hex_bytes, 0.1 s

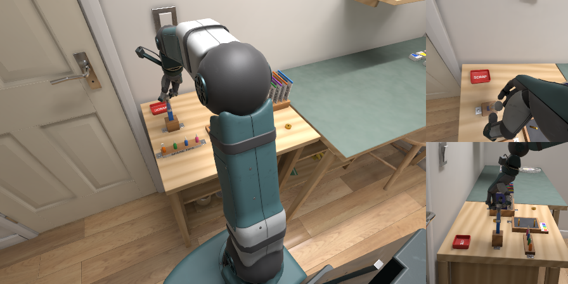R -168 464 603, -35 88 -32, 27 42 87, 21, tips 16 22 106, 17 72 107, 6 44 74. Camera 1424, 0 75 66, 100 0 0

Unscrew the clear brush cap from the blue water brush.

800800800800800800D3180D8397FF8127CC800800800800
